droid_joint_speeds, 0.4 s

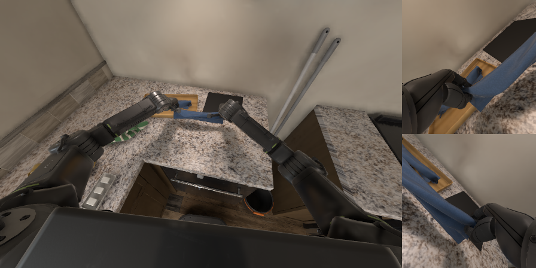R joints 47 17 -56 85 13 -70 52, 622 -49 1014, 13 1 -99, 99 3 13, 0, tips 16 44 99, 21 51 106, 3 48 105, -10 42 102, -23 45 92. L joints 52 39 -61 86 32 -55 44, 641 199 1014, 12 -1 -99, -99 7 -12, 0, tips 11 -45 100, 20 -51 106, 2 -52 107, -11 -42 102, -23 -44 91. Torso joints 881. Base. Head 6 54. Camera 128 8 1541, 58 6 -81, 10 -100 0

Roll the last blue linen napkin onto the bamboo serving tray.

[0.00, 0.00, 0.00, 0.00, 0.00, 0.00, 0.00, 1.00, 0.000, 0.000, 0.000, 0.000, 0.000, 0.000, 0.000, 0.000, 0.000, 0.000, 0.000, 0.000, 0.000, 0.000, 0.000, 0.00, 0.00, 0.00, 0.00, 0.00, 0.00, 0.00, 1.00, 0.000, 0.000, 0.000, 0.000, 0.000, 0.000, 0.000, 0.000, 0.000, 0.000, 0.000, 0.000, 0.000, 0.000, 0.000, 0.000, 0.016, 0.017, 0.036, 0.00, 0.00]
